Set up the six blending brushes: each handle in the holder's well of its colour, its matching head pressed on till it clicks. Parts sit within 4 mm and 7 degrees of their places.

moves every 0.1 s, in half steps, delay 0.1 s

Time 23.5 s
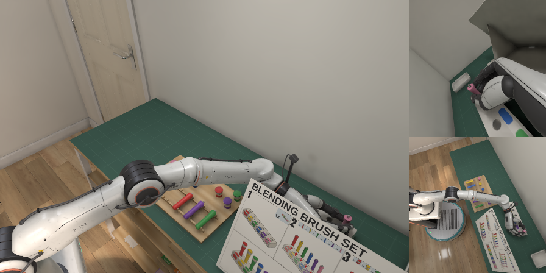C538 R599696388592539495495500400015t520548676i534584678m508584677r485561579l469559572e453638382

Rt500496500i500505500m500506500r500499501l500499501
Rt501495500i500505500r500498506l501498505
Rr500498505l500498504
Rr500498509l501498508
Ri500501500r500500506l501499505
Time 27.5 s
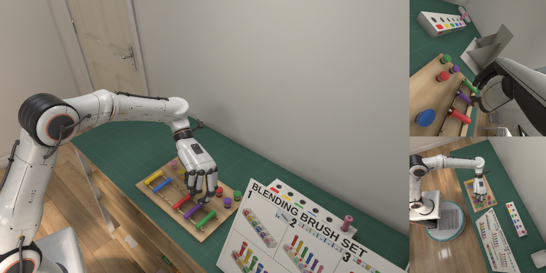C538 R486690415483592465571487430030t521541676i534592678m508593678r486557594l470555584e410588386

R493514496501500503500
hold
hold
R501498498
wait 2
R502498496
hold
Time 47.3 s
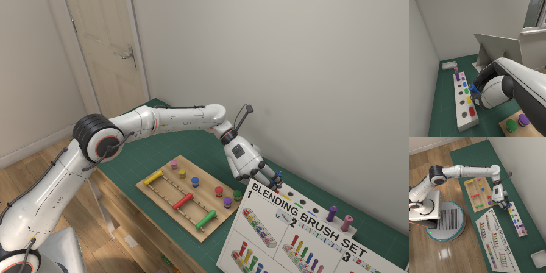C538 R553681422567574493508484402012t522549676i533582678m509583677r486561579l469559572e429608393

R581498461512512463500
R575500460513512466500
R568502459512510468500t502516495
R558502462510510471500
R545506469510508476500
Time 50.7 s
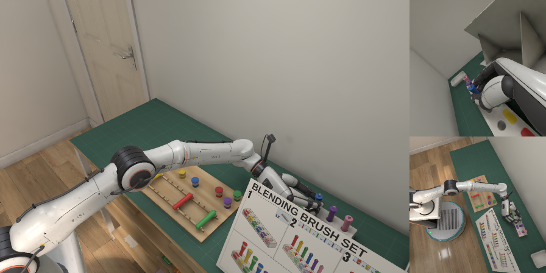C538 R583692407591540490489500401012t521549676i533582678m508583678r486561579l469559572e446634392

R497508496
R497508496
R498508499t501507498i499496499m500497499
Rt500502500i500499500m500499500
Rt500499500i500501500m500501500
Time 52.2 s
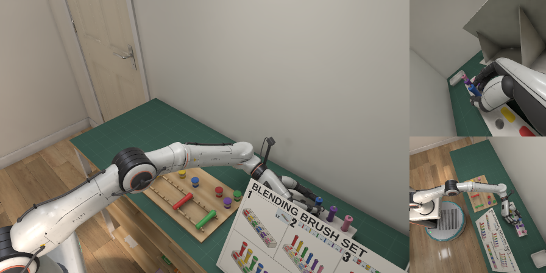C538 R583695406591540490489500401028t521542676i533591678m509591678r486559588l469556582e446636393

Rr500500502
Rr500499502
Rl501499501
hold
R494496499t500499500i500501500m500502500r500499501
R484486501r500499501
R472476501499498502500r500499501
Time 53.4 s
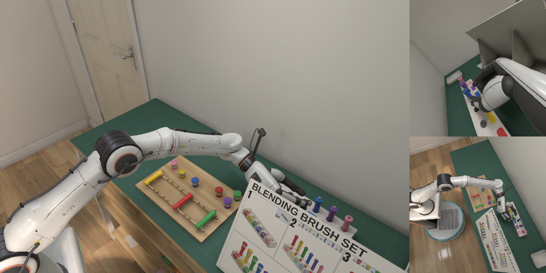C538 R569689408584554492496492400030t521541676i534592678m509593678r486557594l470555584e438616391

R456492502488490532500
R454492501490488533500
R453494500490488533500
R450492501488488532500
R448494500489488530500
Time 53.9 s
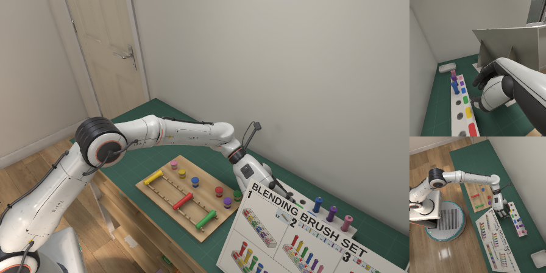C538 R557688409566574494510483402030t521541676i534592678m509593678r486557594l470555584e433607388

R446494499491488531500
R442494499490488533500
R440494498488488532500
R440494498489488530500
R438494498491488531500
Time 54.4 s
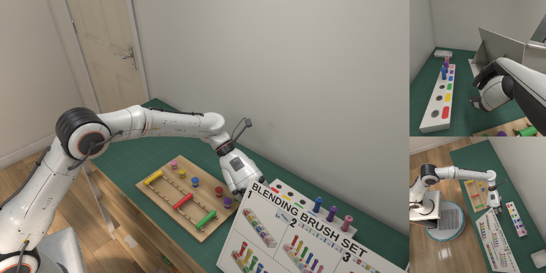C538 R540688409543590491527478406030t521541676i534592678m509593678r486557594l470555584e426598385

R437496497492486534500
R439498496493486532500
R442498495491486531500
R443498493491484531500
R446498492491484531500
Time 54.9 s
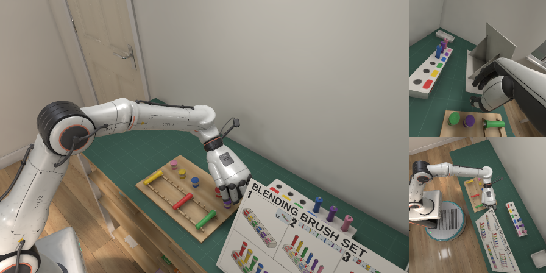C538 R522688408516598487546481413030t521541676i534592678m509593678r486557594l470555584e419591382

R447498493491484531500
R449500494491486531500
R449500494493486532500
R451502495493484530500
R455502495493486528500
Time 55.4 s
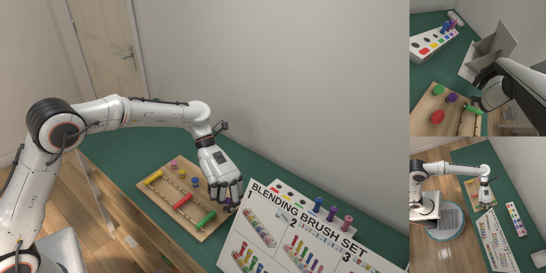C538 R506688406490597479563490423030t521541676i534592678m509593678r486557594l470555584e416588380

R462502494494488524500
R469506495496490521500
R476512494497492514500
R484520496498496508500
R491520495500498504500
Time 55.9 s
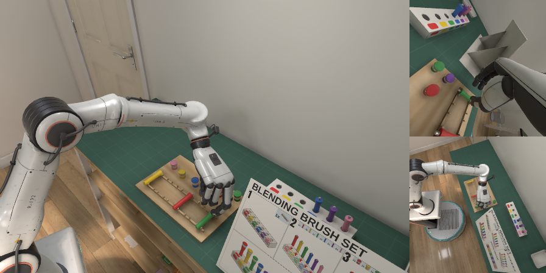C538 R497691405475593473571499430030t521541676i534592678m509593678r486557594l470555584e415587379

R497510496
R499500497
hold
hold
R496514498
R495530497
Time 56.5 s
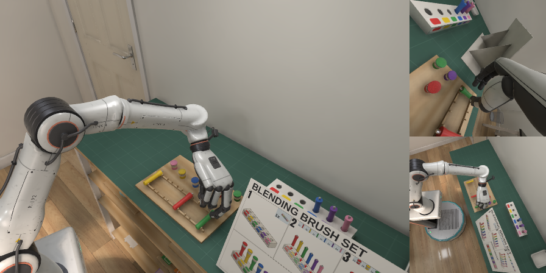C538 R496693405474593473572500430030t521541676i534592678m509593678r486557594l470555584e415588380

R496540495
R496540495t500502500i500498500m500498500
R496532495t501503499m500498499
R499518497t500502500m500498500
R499510497500498500500t500503499i500498499m500498499r500500499
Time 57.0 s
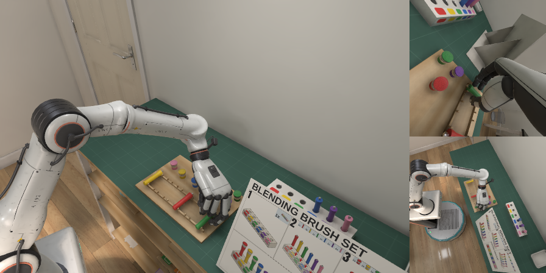C538 R495702404473593473572500430028t521542676i533591678m509591678r486557594l470555584e417590382

Rt501507499i500496499m500497499r500500496l500501497
Rt500499500i500499500m501500500r500500501l500501500
Rt500502500i500498500m500499500r500500499l500500499
Rt500507498i499495499m500496499r500501497l500501497
Rt500502501i500496500m500497501r500500501l500500501
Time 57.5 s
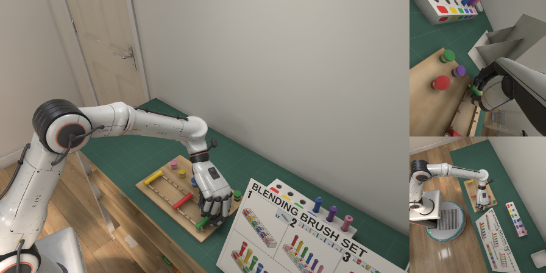C538 R495704404474592472572500431022t522546676i533588678m509589677r486557592l470556583e417590382

Rm500497501
Rt500494502i501503501m500498502
Rt500499500i500501500m500499500
Rt501508498i499496499m500497498r500500498l501500499
Rt501517496i499491498m500494497r500500496l501501496
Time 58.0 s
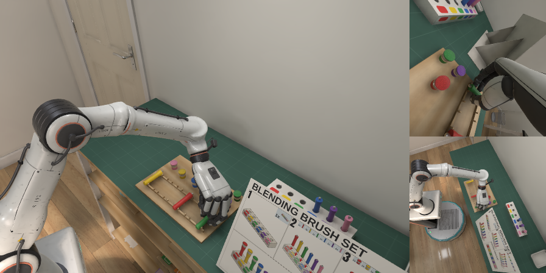C538 R495704404474592473572500431020t521545677i534586678m509585678r486557594l469556584e417590382

Rt502520494i499490497m499492496r500500496
Rr500500496l501501496
Ri498491497m499492497r500500496l501501497
Rr500501496l501501497
Rr500501496l500501497
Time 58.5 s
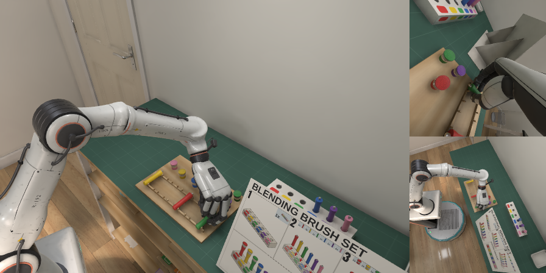C538 R495704404474592473572500431012t522550676i534583677m508583677r486557588l470557579e417590382

Rr500501496l500501497
hold
Rr500501496l500501497
hold
hold
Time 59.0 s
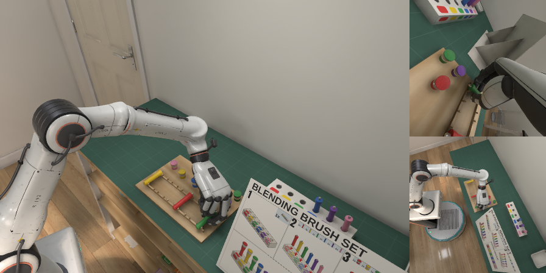C538 R495704404474592472572500431012t522550676i533583677m508583677r486558583l470559575e417590382

Rt501517494r499502498l500500498
hold
hold
R500484496
R502466496
R507450499501504494500
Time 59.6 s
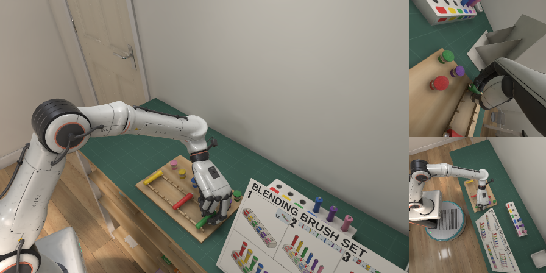C538 R495702404474592472572500431012t521550676i533583677m508583677r486560580l469559572e417590382

R515444501501506489500
R528458503506510480500
R541474503509514473500
R547484504509516469500
R549488505509516469500
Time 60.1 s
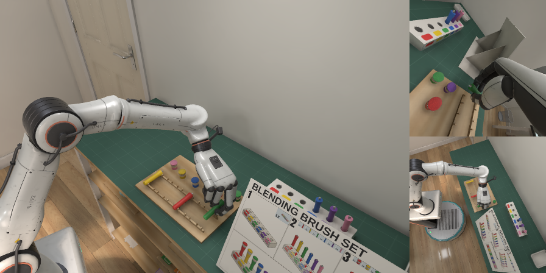C538 R504691405488597479565492424012t521550676i533583677m508583677r486560580l469559572e415587379

R548490507509516469500
R550488508509516469500
R552490509512514468500
R554490508512514468500
R559488508510516467500
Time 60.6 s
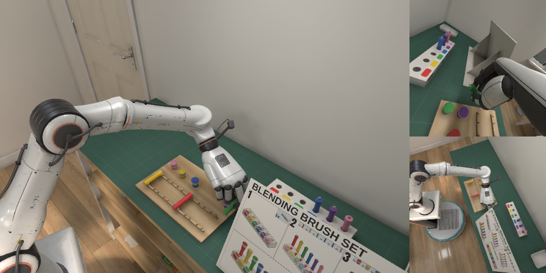C538 R519689408514598489549483414012t521550676i533583677m508583677r486560580l469559572e417589380

R561490509509516469500
R561492509509516469500
R563492508510514467500
R563492508510514467500
R563492510510514467500
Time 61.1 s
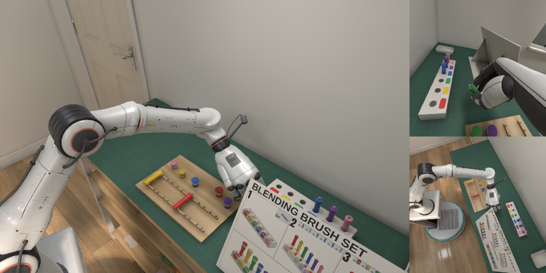C538 R538687412542591493529480407012t521550676i533583677m508583677r486560580l469559572e423595384

R561492509510514467500
R557494507512514468500
R554492508512512468500
R553492507511512465500
R549492505512512468500
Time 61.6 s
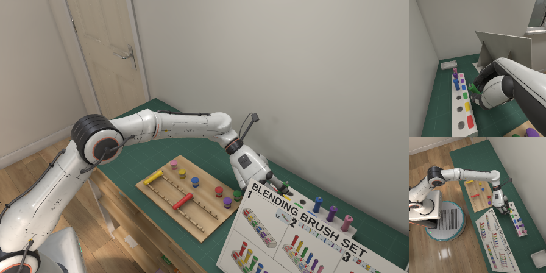C538 R558684415569572494509484402012t521550676i533583677m508583677r486560580l469559572e432608390

R546492503512512468500
R542490501513514466500
R538494501512512468500
R533496501510510471500
R527500500509508473500
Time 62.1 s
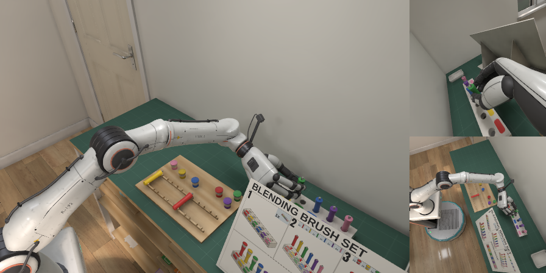C538 R571681416586551492494495400012t521550676i533583677m508583677r486560580l469559572e438620394

R521506499506506479500
R514514498506504485500
R505518498503502490500
R501516498
R498510499501500498500
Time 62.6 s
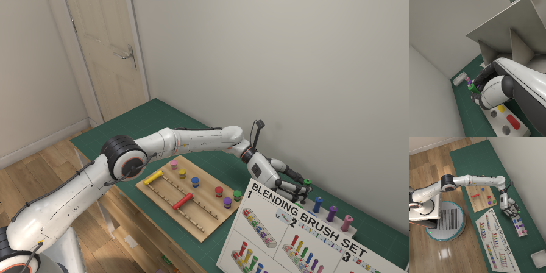C538 R575684416591540491490500401012t521550676i533583677m508583677r486560580l469559572e441627395

hold
hold
R499500497
R498504499499500502500
R500508500498500504500
R500508500
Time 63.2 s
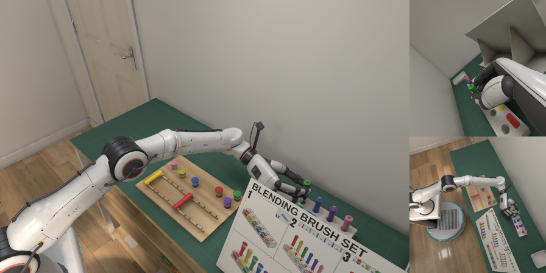C538 R575686416591540491490500401012t521550676i533583677m508583677r486560580l469559572e441628396

R498508499
R498508499498500499500
R498510499
R499510497
R499508497
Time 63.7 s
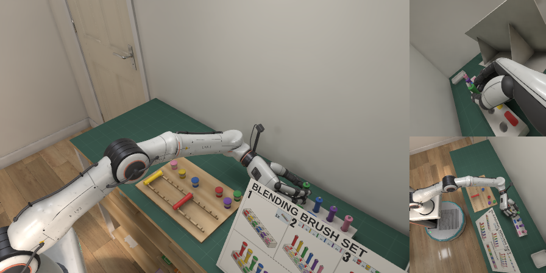C538 R575689416591540490490499401012t521550676i533583677m508583677r486560580l469559572e442631396

R499510497
R498512499
R498510499
R498508499
R499508497
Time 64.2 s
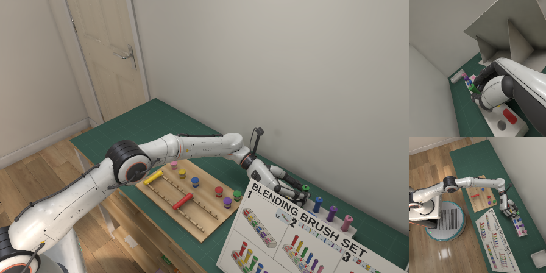C538 R575692416591540490490499401012t521550676i533583677m508583677r486560580l469559572e442633397

R499508497
R498508499
R498508499
R498510499
R499508497t501508498i499495499m500496499
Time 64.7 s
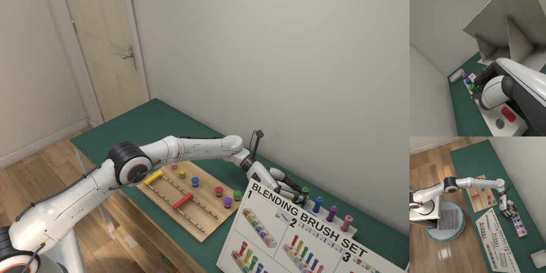C538 R575695416591540490490499401012t521550676i533583677m508583677r486560580l469559572e442634397

Rt499500500i500499500m500499500
Rt500499500i500501500m500501500
Rt500499500i500502500m500502500
Rt500498500m500503500
Rt500498500i500503500m500503500
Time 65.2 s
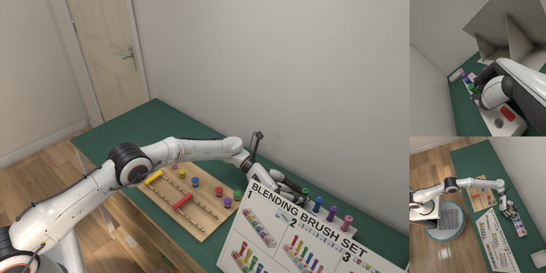C538 R575696416591540490490499401015t521548676i533585678m508585678r486560580l469559572e443635397

Rt500496500i500503500m500504500
Ri500504500r500499502l501498503
Rt500497500i500503500m500503500r500499505l500498505
Rt500498500r501496507l501496506
Ri500502500r501498508l500498507
